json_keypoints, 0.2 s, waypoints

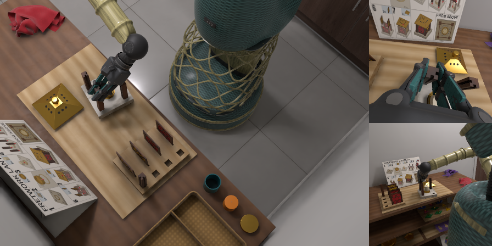R 760 -73 144, 72 -17 -68, -30 -95 -8, 19. Camera 1115 534 1506, -32 -21 -92, -65 76 6
{"arm": {"points": [674.1, -53.1, 225.1, 765.7, -54.6, 145.3, 754.1, -91.7, 142.2]}}

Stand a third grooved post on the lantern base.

{"arm": {"points": [673.2, -53.2, 222.2, 763.3, -59.2, 141.9, 754.6, -87.1, 139.5]}}
